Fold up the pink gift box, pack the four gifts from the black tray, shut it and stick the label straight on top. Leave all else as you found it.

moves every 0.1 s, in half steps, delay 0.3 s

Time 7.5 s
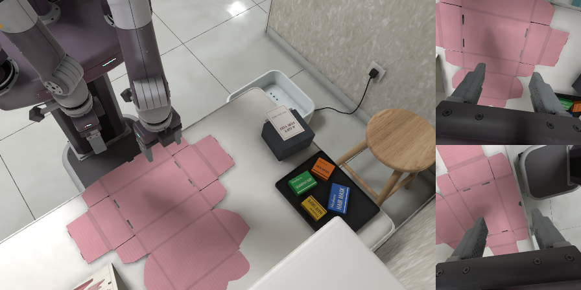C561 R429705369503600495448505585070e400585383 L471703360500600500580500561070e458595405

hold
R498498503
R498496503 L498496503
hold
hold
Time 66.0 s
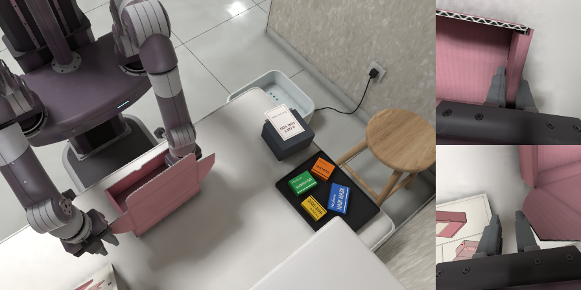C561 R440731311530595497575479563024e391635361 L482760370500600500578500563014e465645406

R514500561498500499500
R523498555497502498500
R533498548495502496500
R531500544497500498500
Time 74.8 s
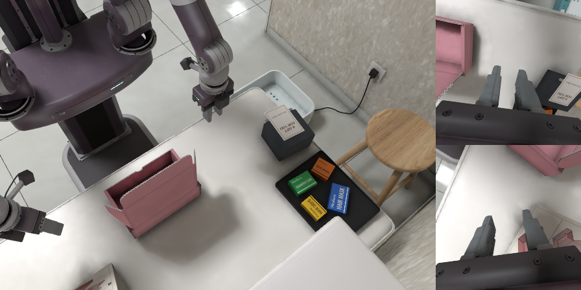C561 R402722311534594508590470470044e375616350 L502713392500600500579500562025e467608429

R483492479502514497500
hold
hold
hold
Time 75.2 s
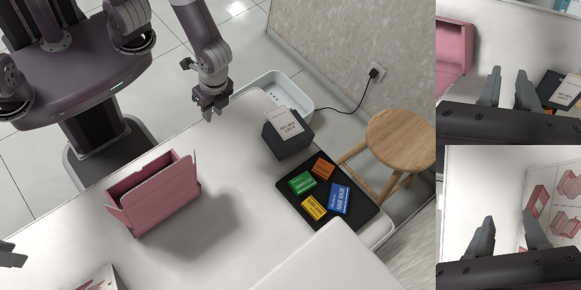C561 R392719298542590507577468445044e367620344 L501713392500600500579500562025e467608429

hold
R499498502
hold
hold
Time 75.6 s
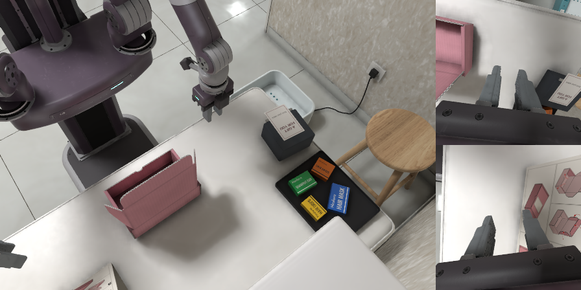C561 R393719298542591506577468445044e367619345 L502713392500600500579500562025e467608429

R499498502 B501503500
B504513500
B509527501
B514540501
B517550502
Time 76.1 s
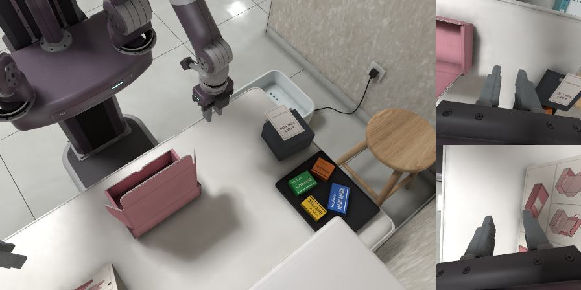C561 R393719299542590506577468445044e369619345 L503712393500600500579500562025e469608429

B519556502
B519557502
B518553501
B516547501
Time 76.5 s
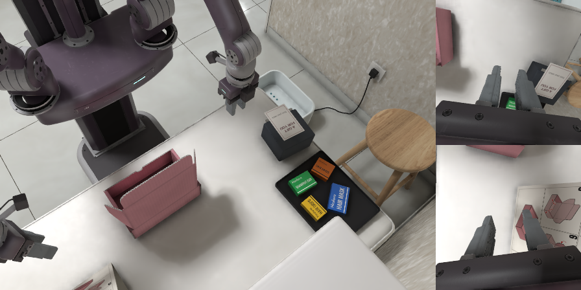C561 R415719306542591506578468446044e390619352 L524713400500600500578500562025e489608436

B512536501
B508523501
hold
hold
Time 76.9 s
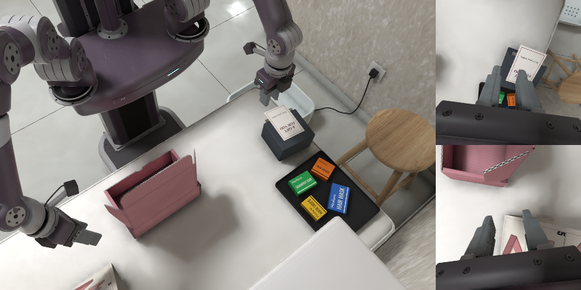C561 R436718313542591506578468446044e410619359 L545713408499600500578501562025e509608443

hold
hold
hold
hold
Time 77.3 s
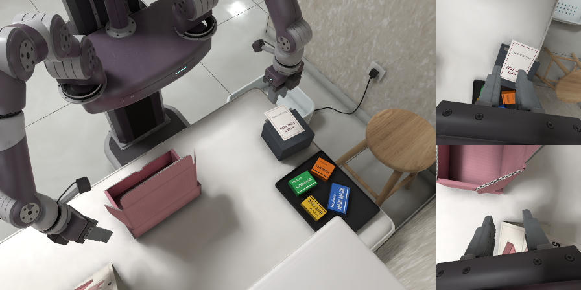C561 R437719313542590507578468446044e412619359 L546713408500600500578500562025e511608444

hold
hold
L531522463492518497540
L565544427483536492540
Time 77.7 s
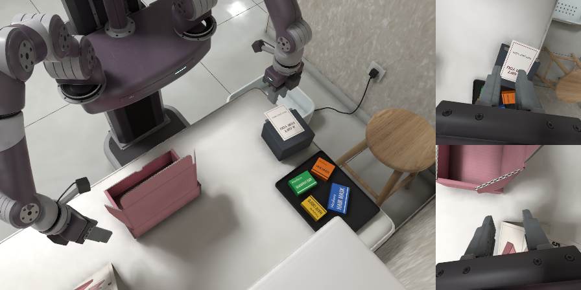C561 R438719313542591507578468446044e412619359 L546713408500600500578500562025e511608444

L582556412479542491540
L580554410479544491510
L579554412477544490500
L577554411477544490500
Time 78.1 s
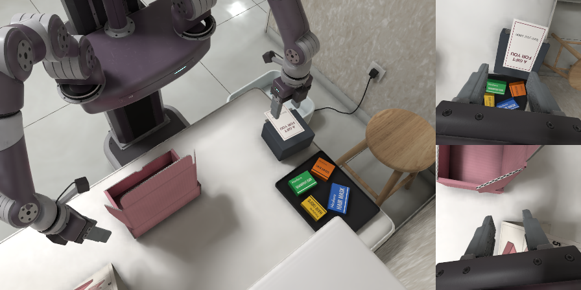C561 R438719313542591506578468446044e412619359 L557720396502600491589502545069e520615436

L577554411477544490500
L579552409477544490500
L579552409476544489500
L577552411476542489500
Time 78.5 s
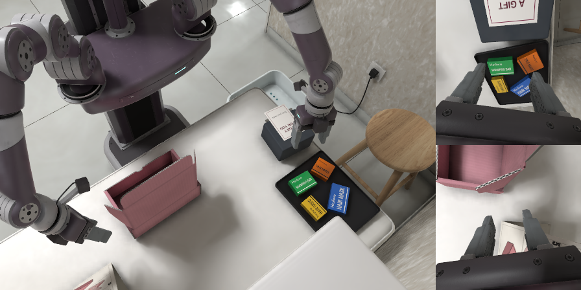C561 R438719313542591506578468446044e412619359 L573732376502597476599501514071e533632426

L572548414477540490500
L567544421479538491500
L546532445482528494500
L521514476
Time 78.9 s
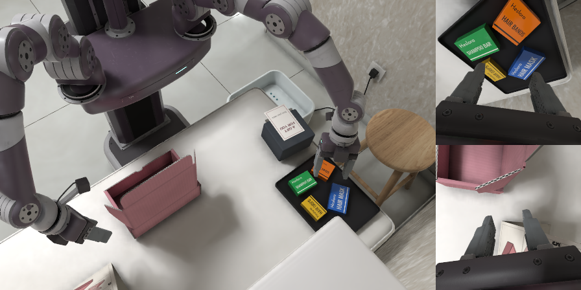C561 R438719313542591506578468446044e412619359 L589743357498592462599495484071e545656419

L505500494
hold
L499498502
hold
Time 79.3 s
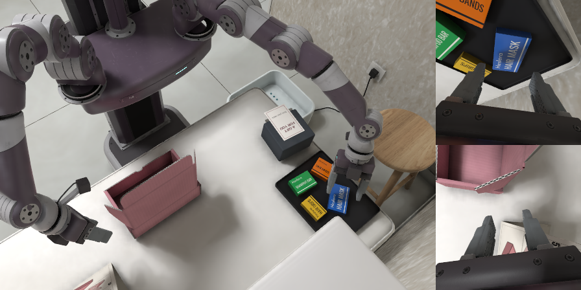C561 R438719313542591506578468446044e412619359 L596747350495590456596491472071e549672418

L500502503500500500497
L499516504501502498500
L499532504500504497497
L500538503498502499500
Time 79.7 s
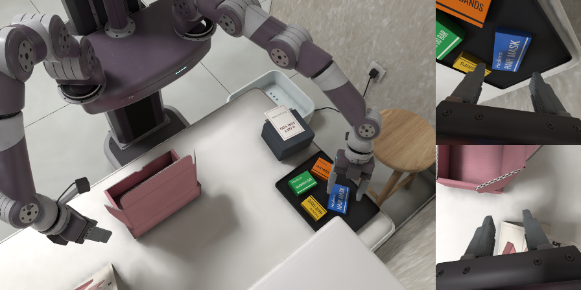C561 R438719313542591507578468446044e412619359 L596748350495589456596491472068e549673418

L500538503500500500497
L499528502
L499518502500500500497
L499506502
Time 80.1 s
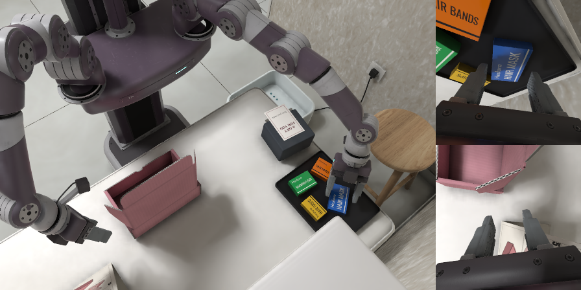C561 R438719313542591506578468446044e412619359 L596755350495590456595491471062e549680418

L499500502498500499497
hold
L499498502500500500497
hold
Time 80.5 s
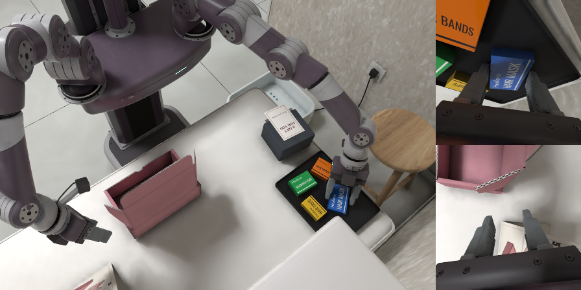C561 R438719313542591506578468446044e412619359 L596758350495590456595490471056e549683417

L499498502500500500497
L498498503
L498498503500500500497
L498490503
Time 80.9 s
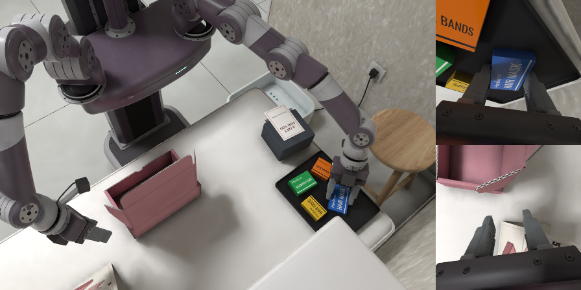C561 R438719313542591506578468446044e412619359 L596758350495590456595491471052e549683417

L499456502
L492426504500498500500
L458426518502492501497
L423440531505488504500
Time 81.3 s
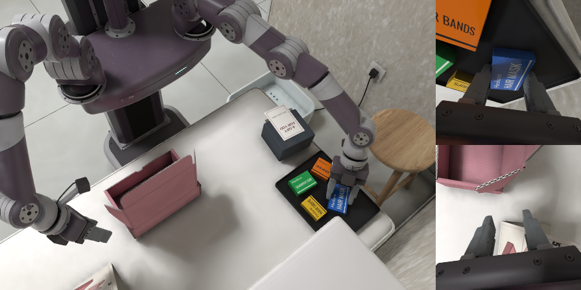C561 R438719313542591507578468446044e412619359 L596755350495590456595491471052e549679417

L398450542509484505500
L386456545512482504500
L383460546512480504500
L380460546511480506500
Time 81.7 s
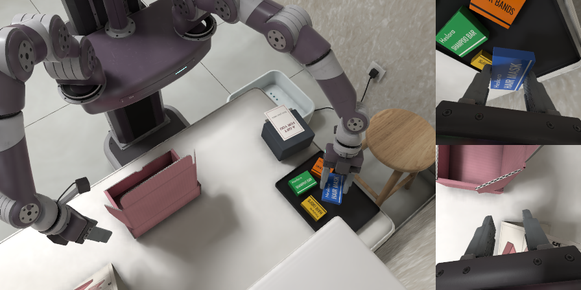C561 R438719313542591507578468446044e412619359 L582742355498591458597492478051e541651419

L380470546506480505500
L380480546503478505500
L379490545500476503500
L379498545496474502500
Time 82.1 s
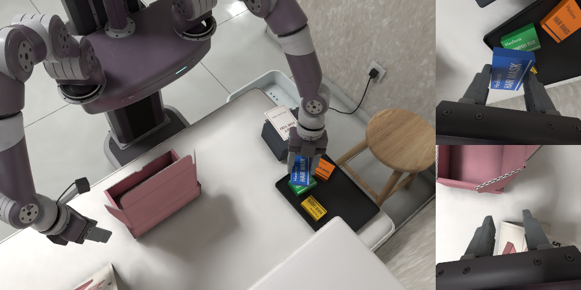C561 R438719313542591507578468446044e412619359 L558734364502593463600495493051e526631423

L379504548494474501500
L381506549494474501500
L381506549494474501500
L381506549494472501500
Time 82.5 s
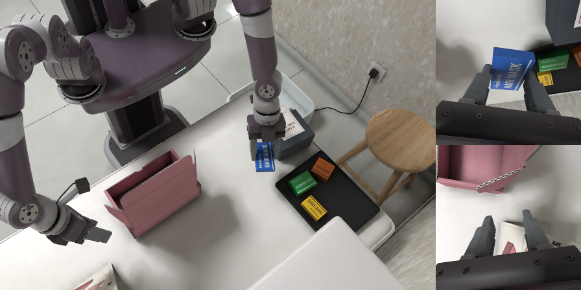C561 R438719313542591507578468446044e412619359 L532733373508592462599496512051e509623430

L381506549496472502500
L380506543496474502500
Re500502500 L383504513496470502500e436492478
Re499502502 L387502475498466503500e429492435
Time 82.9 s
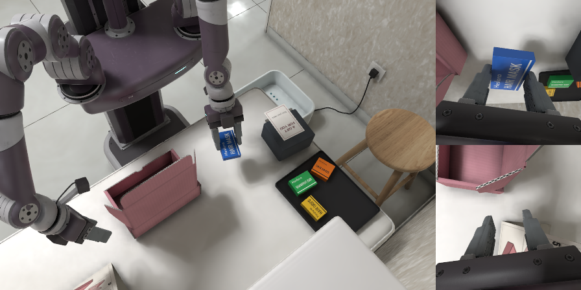C561 R438719313542591507578468446044e412619359 L507735383517590460595496532051e492623441

L391502445499470504500
L396502429499478504500
L399500418499486504500
L404500412498492503500
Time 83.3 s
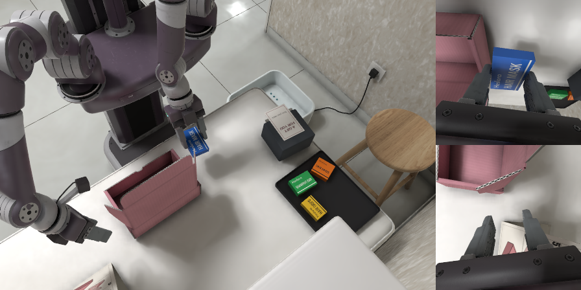C561 R438719313542591506578468446044e412620359 L483735380525590463585498553051e477622431

L405500410498496503500
L406502409499496502500
L423524410
L450552415
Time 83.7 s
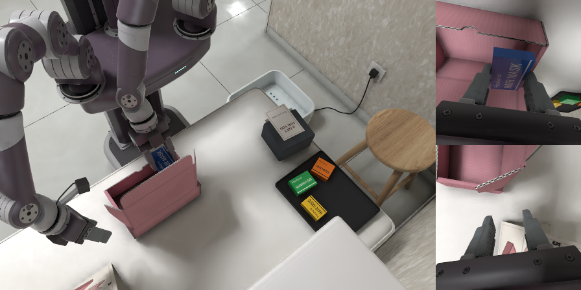C561 R438719313542591506578468446044e412620359 L463736362527590465580499560051e464627418

L474578442498500503500
L488592473
L496578492
L498552499
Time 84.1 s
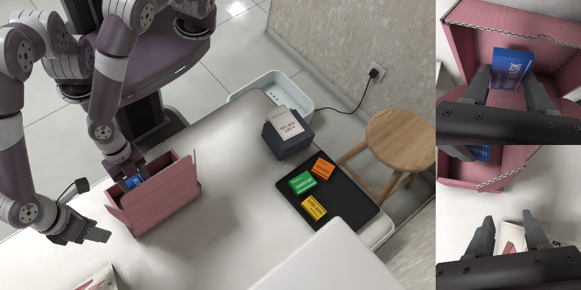C561 R438719313542591506578468446044e412619360 L452746346528590466579499561051e456642407

L499526502
hold
hold
hold
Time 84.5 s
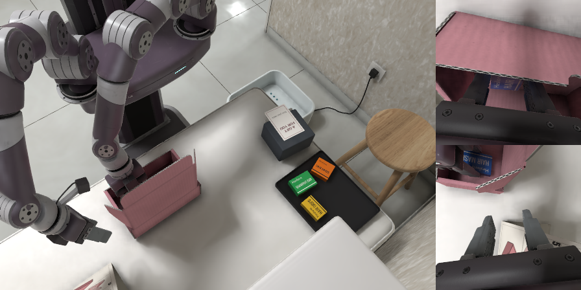C561 R438719313542591506578468446044e412619360 L451758345527590466579500561052e455652403

R503498502 L502500501
R506498502 L504500501 B499498500
R510498503 L509498502 B498496500
R510498503 L513498503 B496494500
R515498504 L516498502 B496493500
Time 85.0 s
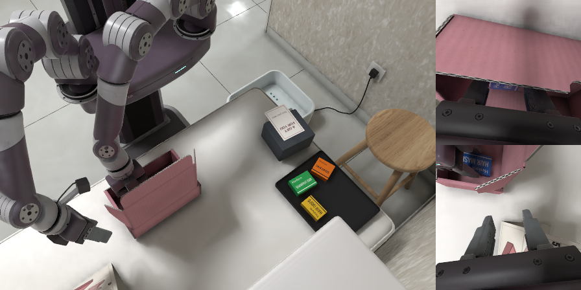C561 R438719313542591507578468446044e412620359 L451758344527590465579500561051e454652403

R519496505 L519498505 B495492500
R522496504 L522498504 B494491500
R525498504 L525498504 B493490500
R526498505 L526498505 B493489500
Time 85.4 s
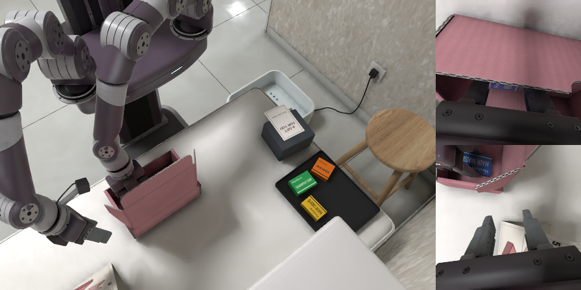C561 R438719313542591507578468446044e411619359 L451758344527590465579500561051e453651403

R529498505 L529498505 B493488500
R530498503 L530498503 B492487501
R532498505 L532498505 B492487501
R533496506 L533498506 B491486500
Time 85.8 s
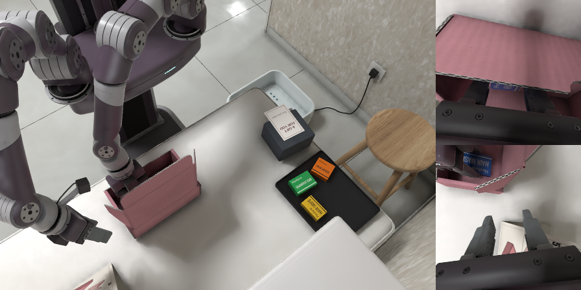C561 R438719313542591507578468446044e408619359 L451758344526590465579500561051e451650402

R533496506 L533498506 B491486500
R532498505 L533498506 B491486500
R532498505 L533498506 B491486500
R533498506 L533498506 B491486500
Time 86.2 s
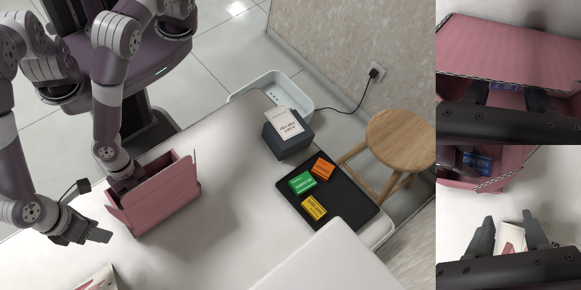C561 R438719313542591507578468446044e405620359 L451758344526590465579500561051e448649401

R531498506 L529498505 B492486500
R529498505 L529498505 B493487500
R528498504 L528498504 B493488500
R528498504 L528496504 B493489500
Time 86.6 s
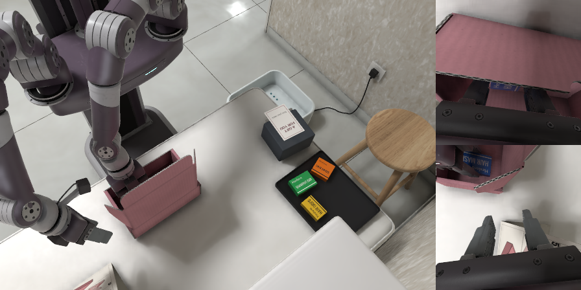C561 R438719313542591507578468446044e401620358 L451758344527590465579500561051e446648400

R525496504 L523496506 B493490500
R519496505 L521498506 B494491500
R516498505 L518498504 B495493501
R515498504 L513498503 B497494501
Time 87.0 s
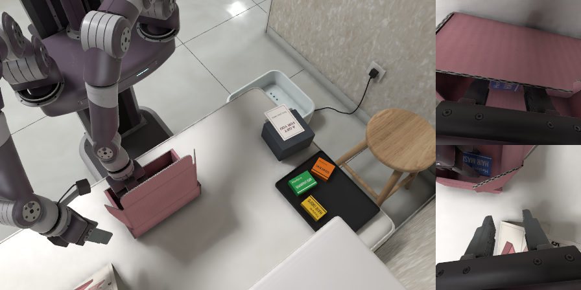C561 R438719313542591507578468446044e399620357 L451758344526590465579500561051e443647399

R513498503 L512498504 B497495500
R509498502 L508498503
L503498502
R498496506 L501498506 B500499500
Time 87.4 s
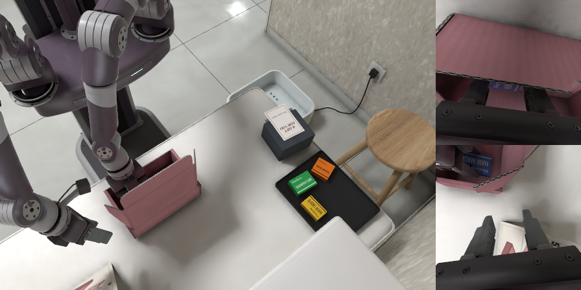C561 R438719313542590507578468446044e397621357 L451758344527590465579500561051e442647399

R499498507 L501498508 B501498500
R500498510 L500498510 B502497500
R503498512 L503498510 B503496500
R505498517 L504498514 B504494500
